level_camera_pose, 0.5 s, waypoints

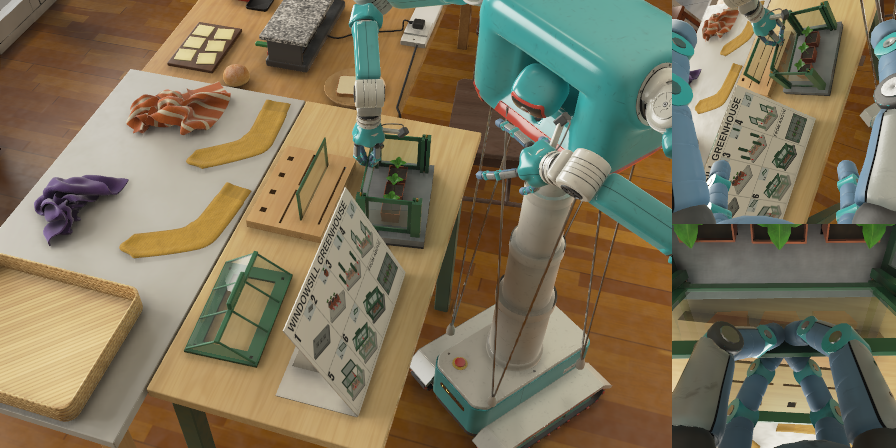R 35 1407 1530, -2 100 -2, -82 -3 -57, 3, tips 0 -9 122, 9 0 122, 0 7 122, -7 0 123. L 302 1046 1135, -37 51 78, 86 -13 49, 126, tips 0 73 123, 73 0 123, 0 -73 123, -73 0 123. Base. Camera 1564, -2 73 68, 100 3 0
R509852632498600498418497443003t500500500i500500500m500500500r500500500 L576761534463551578586487549126t500500500i500500500m500500500r500500500 B500500500

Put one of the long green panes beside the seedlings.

R509857632498600498418497443004t500498500i501500500m500501500r499500500
